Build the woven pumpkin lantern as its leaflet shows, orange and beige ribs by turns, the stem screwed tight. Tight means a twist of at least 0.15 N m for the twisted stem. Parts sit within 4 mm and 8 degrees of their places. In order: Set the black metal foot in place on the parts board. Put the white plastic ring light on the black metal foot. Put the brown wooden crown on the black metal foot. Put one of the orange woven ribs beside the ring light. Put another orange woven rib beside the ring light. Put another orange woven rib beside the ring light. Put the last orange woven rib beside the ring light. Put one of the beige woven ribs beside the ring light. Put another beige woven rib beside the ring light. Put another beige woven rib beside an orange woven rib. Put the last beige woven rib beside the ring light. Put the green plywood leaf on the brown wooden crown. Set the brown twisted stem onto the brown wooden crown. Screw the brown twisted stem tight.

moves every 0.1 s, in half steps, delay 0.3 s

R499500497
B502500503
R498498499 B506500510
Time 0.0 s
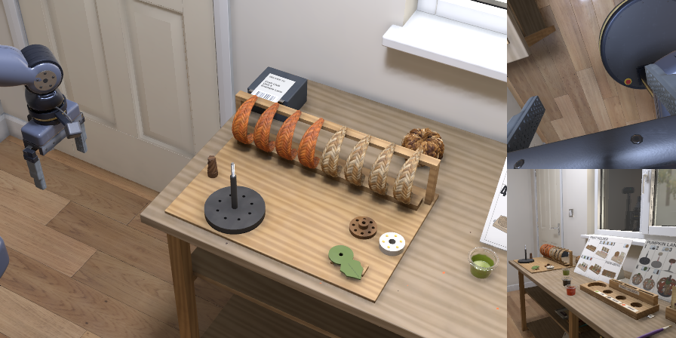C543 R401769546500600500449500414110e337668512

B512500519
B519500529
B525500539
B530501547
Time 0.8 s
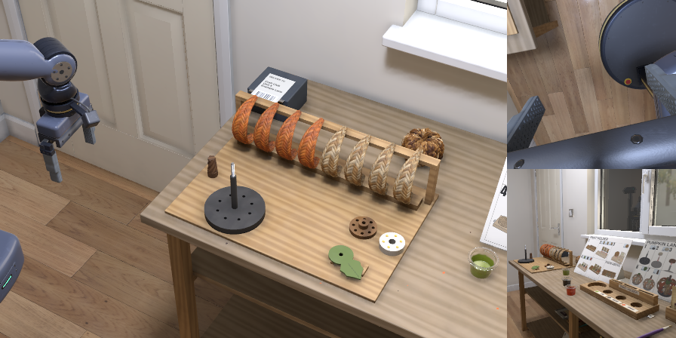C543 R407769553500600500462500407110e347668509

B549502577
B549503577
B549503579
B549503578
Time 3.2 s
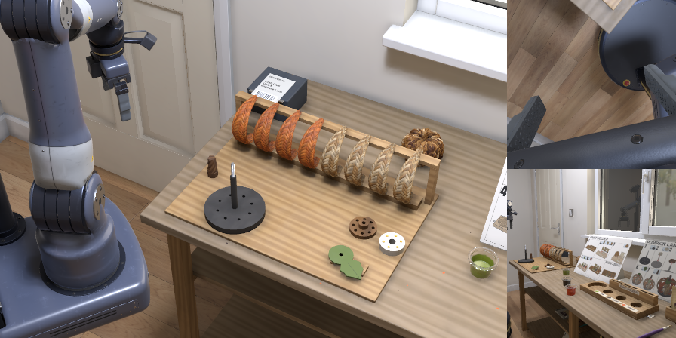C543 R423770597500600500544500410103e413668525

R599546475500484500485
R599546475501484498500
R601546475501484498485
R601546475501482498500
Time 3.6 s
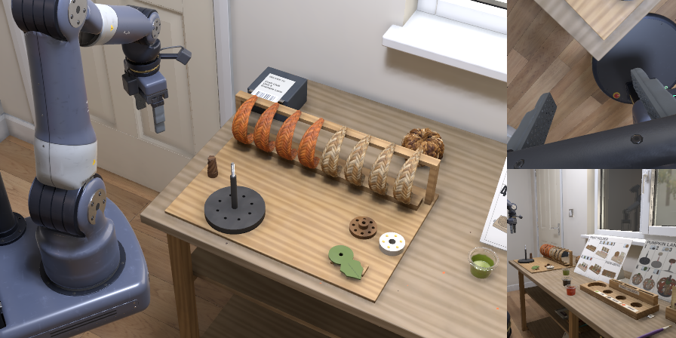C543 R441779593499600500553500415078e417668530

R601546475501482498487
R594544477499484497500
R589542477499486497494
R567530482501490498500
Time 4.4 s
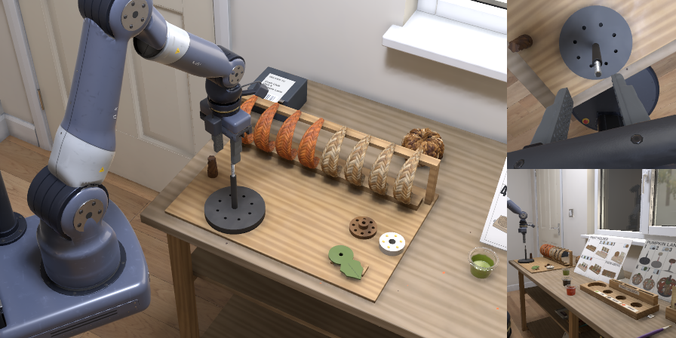C543 R480797585500600501570501429044e439676543

hold
R501518498
R501540498
R499558497
R499566497
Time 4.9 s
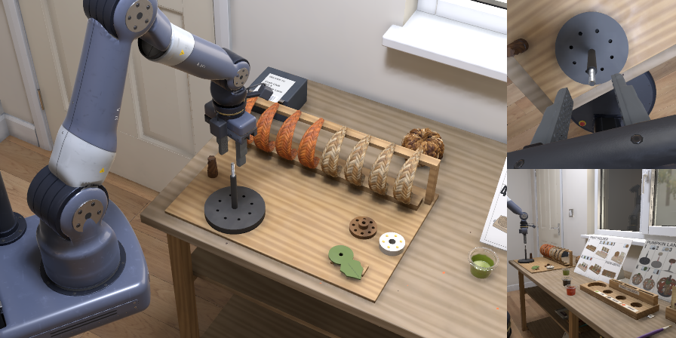C543 R482798584500600500571500430044e441677543

R499564497
R499558497
R499542497500500500500
R499524497
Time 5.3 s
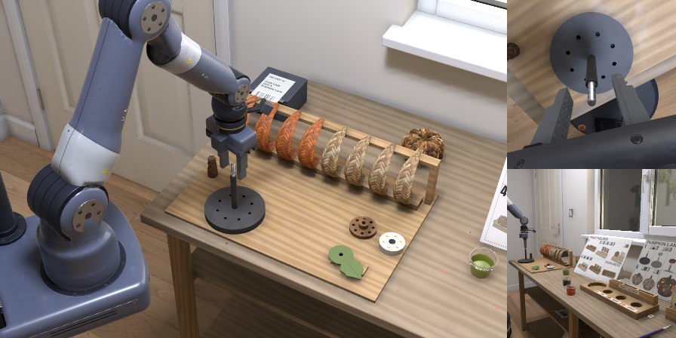C543 R482810584500600500571500430044e447682549

R499510497
hold
hold
R501498498500500500460
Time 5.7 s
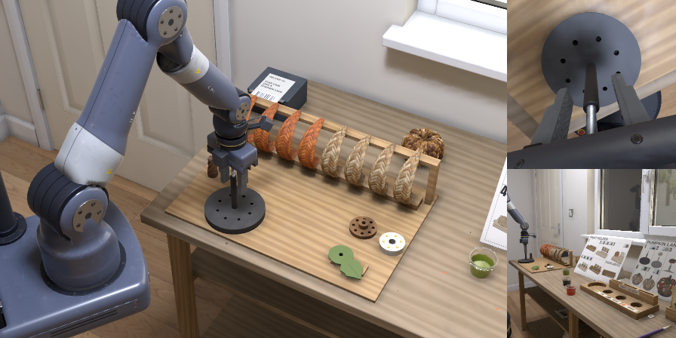C543 R482820584500600500571500430044e452688554

R501498498500500500460
R500500500500500500460
R498500499
hold
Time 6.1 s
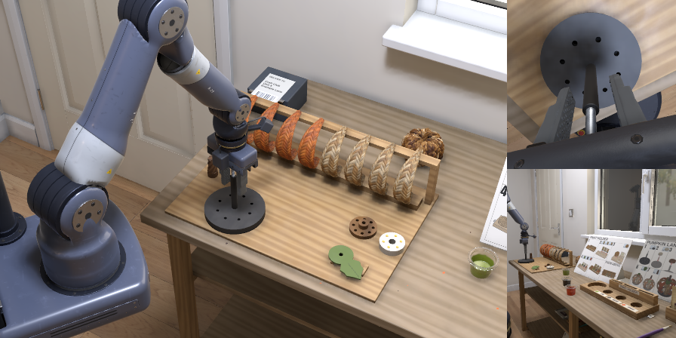C543 R482820584500600500571500430035e453688554

hold
hold
hold
hold
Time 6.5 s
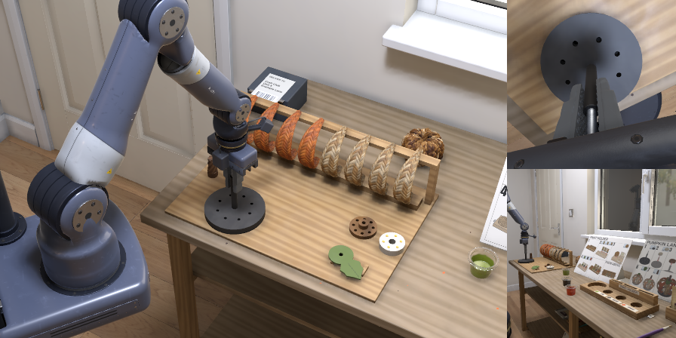C543 R482820584500600500571500430014e453688555

hold
R500496496
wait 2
R500482496
R500470496
R510462498
R520456496
R537466490
R547484488
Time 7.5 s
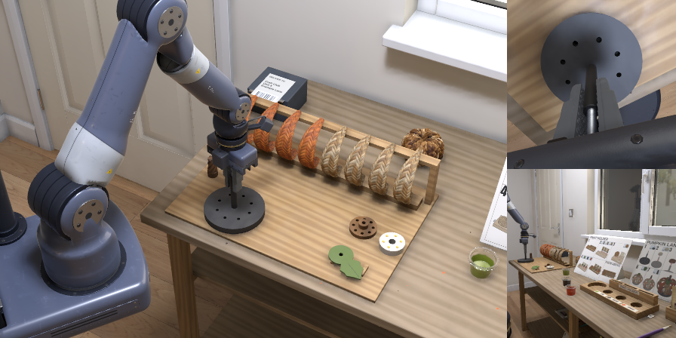C543 R482819584500600499571500430014e452687553

R538502489
R523510493
R509510495
R501510498
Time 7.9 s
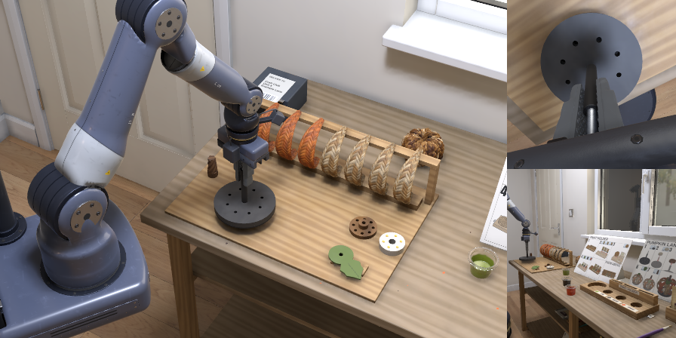C543 R489814582500600500571500430014e453686550

R498506499
R498502499
hold
hold
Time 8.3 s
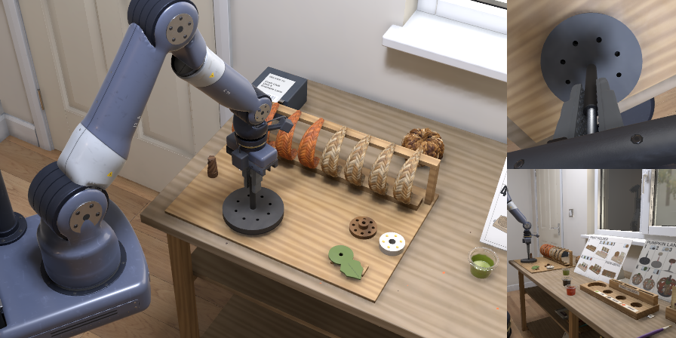C543 R492819582500600500571500430014e457689552

hold
R499498497500500500530
hold
hold
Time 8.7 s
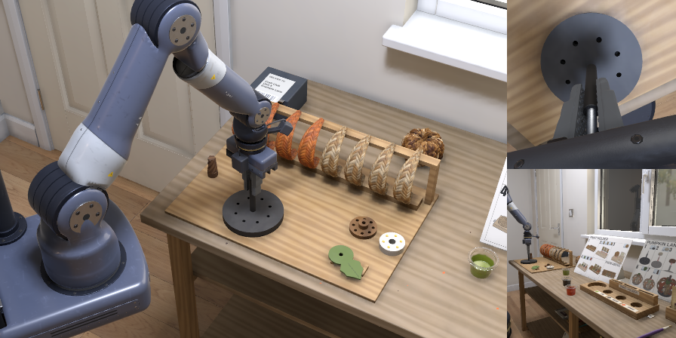C543 R492820582500600500571500430014e458690552

hold
hold
hold
R499486497
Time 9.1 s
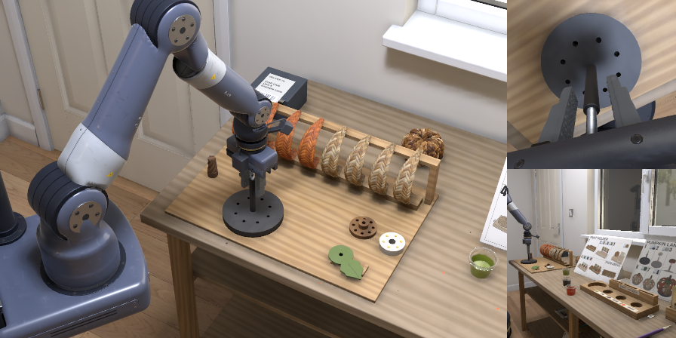C543 R492820582500600500571500430039e458690552

R499462497
R499436497
R498414499
R501412498
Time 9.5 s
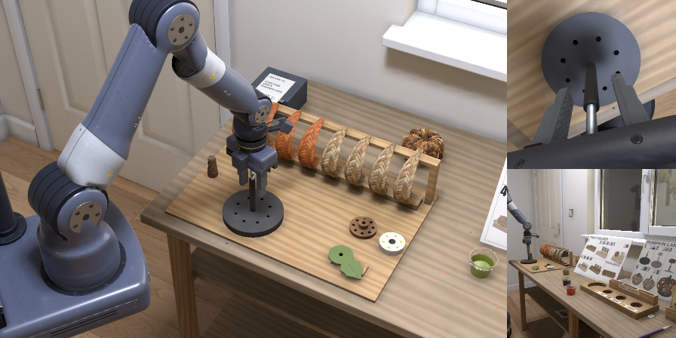C543 R492818582500600500571500430044e457689552

R503424497499502502500
R516446490498512505503
R537474477494530508500
R560502464489550515504
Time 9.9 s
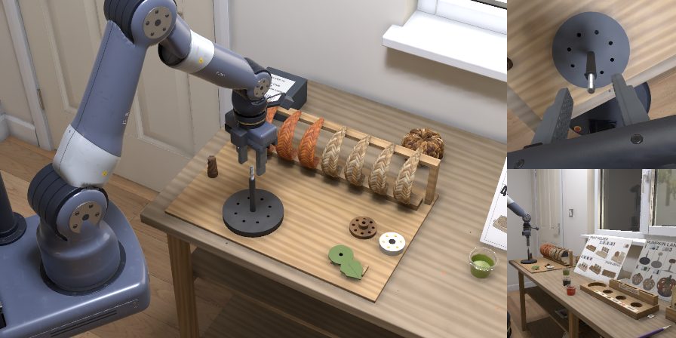C543 R492800582500600500571500429044e449681545

R581526453487566523500
R593542445489576528504
R596546447494578528500
R596546449497578527505
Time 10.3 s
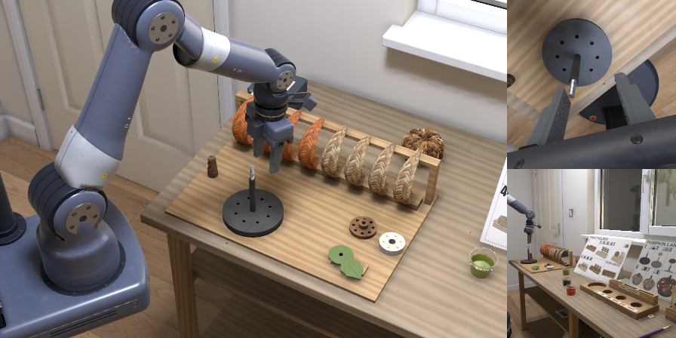C543 R502797576491599495548500412050e452682542

R594546452500578529500
R595546455507578527504
R599546457510578526500
R603544457515580524504
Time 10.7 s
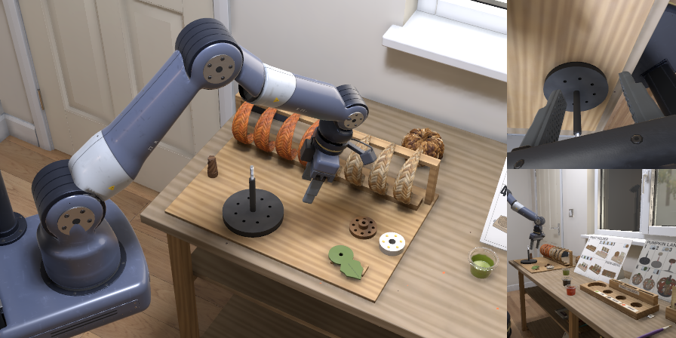C543 R524807565468595503490500400059e476700540

R604544459519580522500
R603542461523576517503
R605542462525576513500
R589534468522564510500
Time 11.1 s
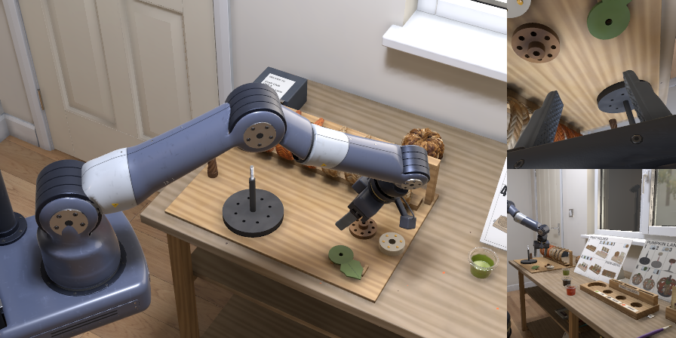C543 R546817556459585534435500424067e495724527

R567524478515546505500
R541512488511528500500
R517502497
R503498499501504498503
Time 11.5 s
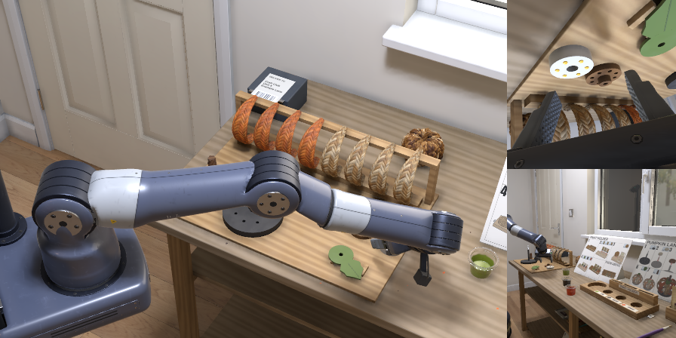C543 R567826548476573564406499465070e502750512

hold
hold
R499500502
hold
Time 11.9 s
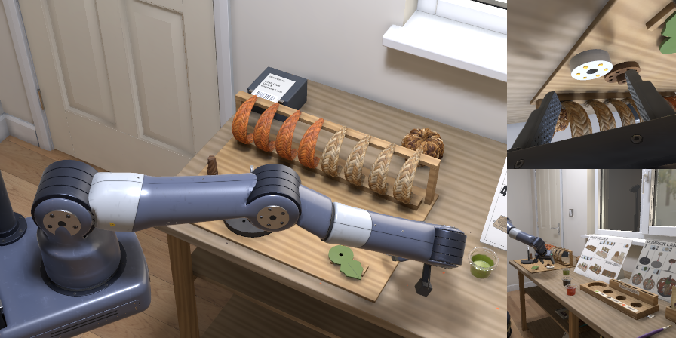C543 R571826547482571568403500474073e502755510

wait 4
R499498502
hold
R497498501
hold
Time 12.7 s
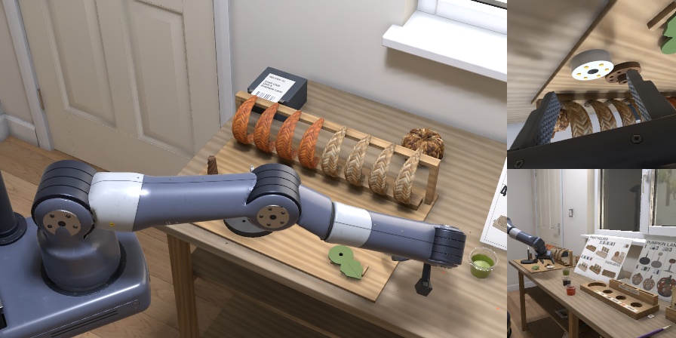C543 R571827547482571568403501474073e502755510

hold
R493514515
R489530530
R485538537
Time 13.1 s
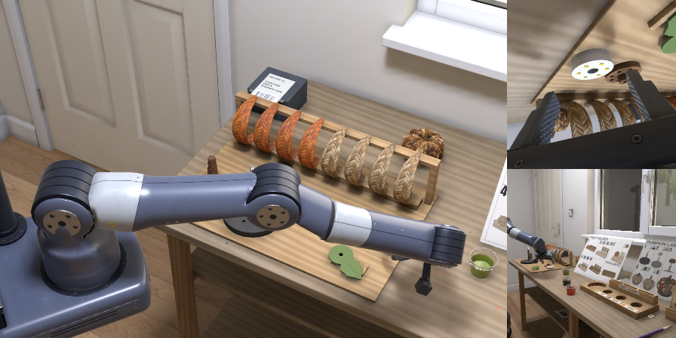C543 R571827548482571568403501474073e502755510

R488536536
R491528529
R494516519
R496506509
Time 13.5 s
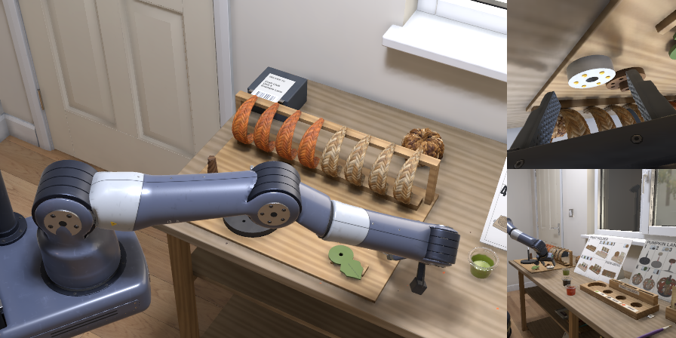C543 R569832553482571568403500474073e502756513

hold
hold
R498498499500500500472
hold
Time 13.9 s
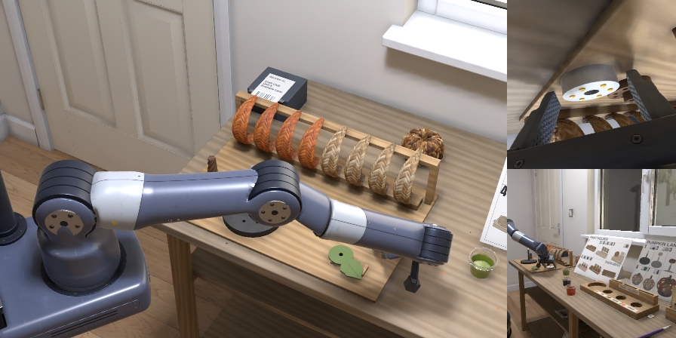C543 R568837558482571568403501474073e502758515

hold
hold
hold
hold
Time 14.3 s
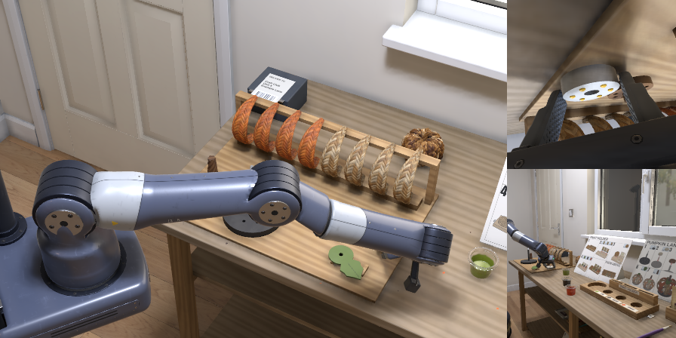C543 R568837558482571568403501474056e502758515

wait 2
R493480501
R483460503
R461450513
R433450522
R412444530
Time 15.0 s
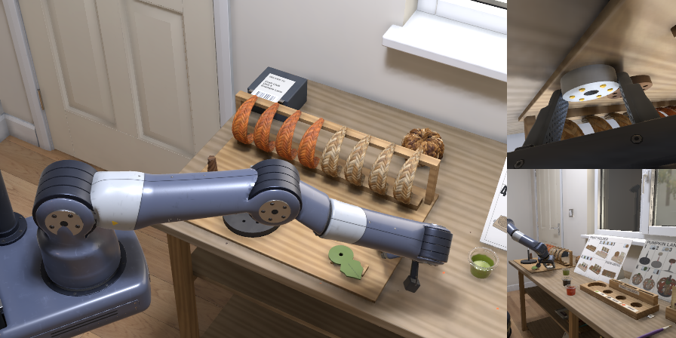C543 R567835558482571568403500474055e502756515

R399440534
R395438534
R394436536
R391436536
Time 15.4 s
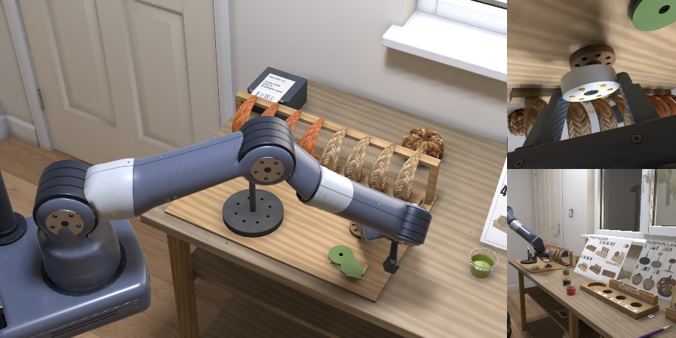C543 R554824562483571569403501475055e498731518

R394438536
R394436536
R394436536
R394438536
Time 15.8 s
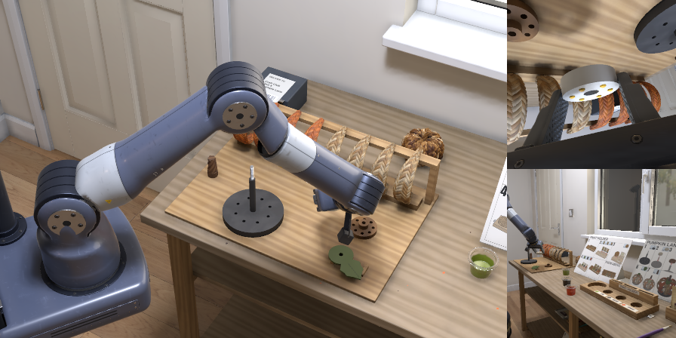C543 R531811569483571568403501475055e486706522

R397442535
R410452530
R433470522
R461496513
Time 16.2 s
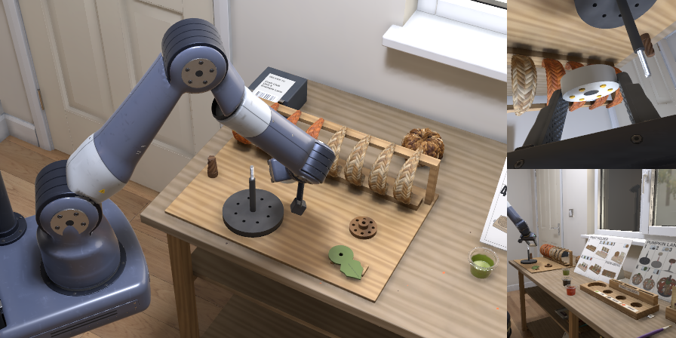C543 R508798577483571568403501475055e469689526

R482518505
R496530500
R501530498
R501518498
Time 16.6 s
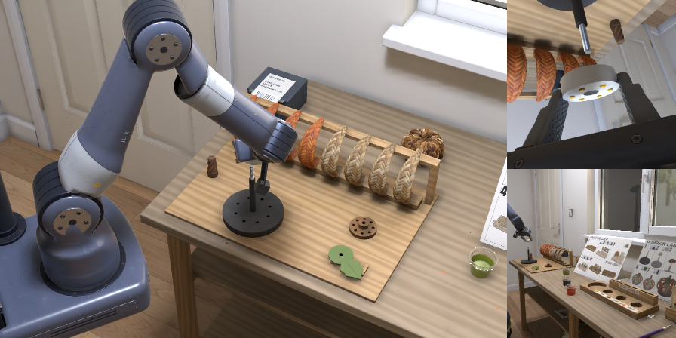C543 R493791582483571568403501474055e457681527

hold
R498500499
hold
R498500499
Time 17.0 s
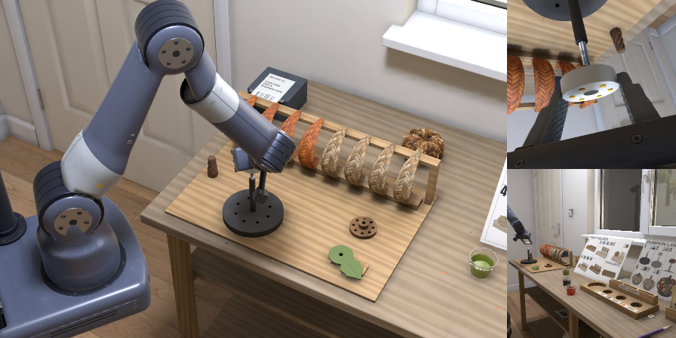C543 R493797582482571568403501474055e462684529

R497508503
R494520504
R497534503
R498544499
R499538497
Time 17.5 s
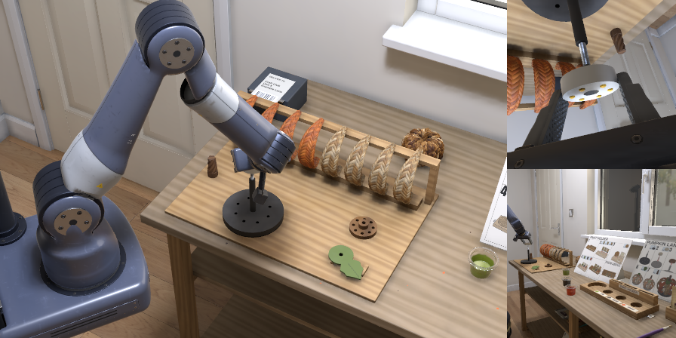C543 R492798583482571568403501474055e462684529

R499526497
R501520498500500500500
R500522500
R500538500
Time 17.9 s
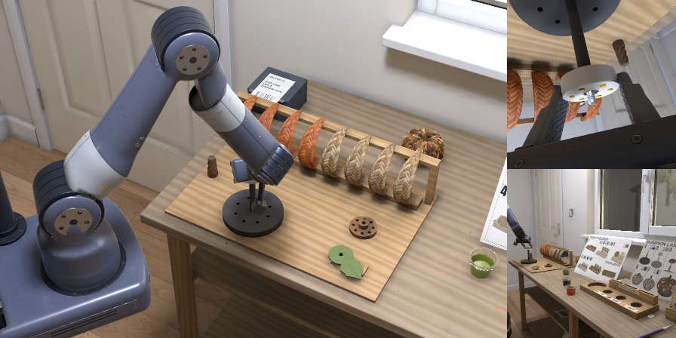C543 R492807583482571569403500474055e468689531

R498556499
R499566497
R499568497
R499560497
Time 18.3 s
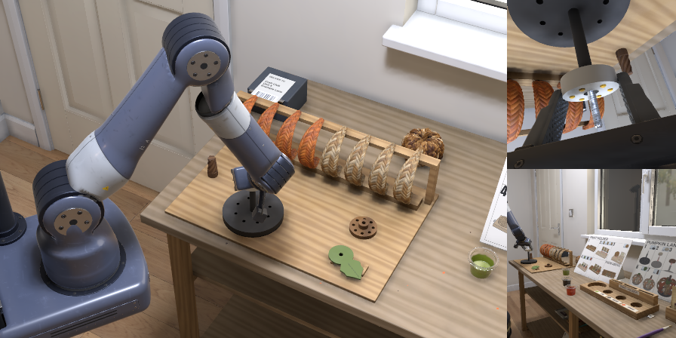C543 R492813583482571568403500474055e473694533

R498546499
R498534499
R501522498
R499510497
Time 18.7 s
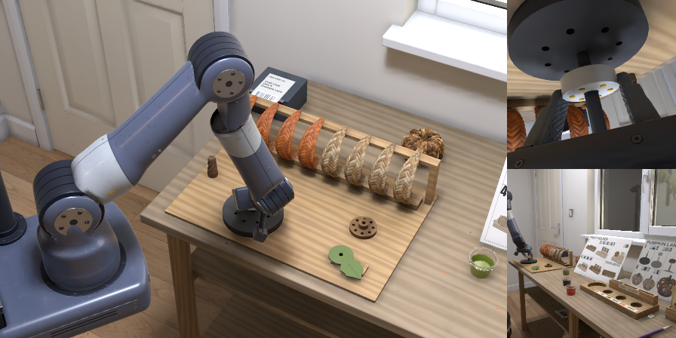C543 R492827583482570569403500474055e482705536

R498502499
hold
hold
R498500499500500500517
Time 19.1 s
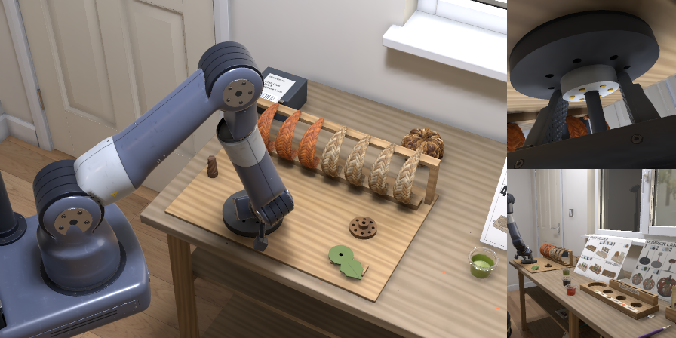C543 R492833583482570569403500474055e485709537

hold
hold
hold
R502488490
R505472474
